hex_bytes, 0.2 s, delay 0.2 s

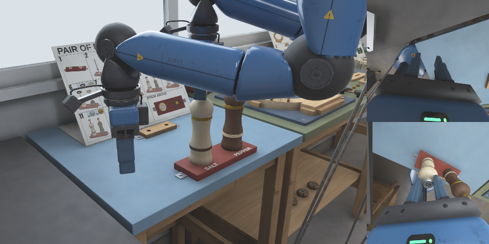R 42 235 764, 0 100 0, 20 0 98, 30. L -112 322 591, 0 100 0, -24 0 97, 37. Base. Camera 422, 0 38 93, 100 0 0

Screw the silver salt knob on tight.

7F68037F78017FCA85D778008008008008008009B2800800800
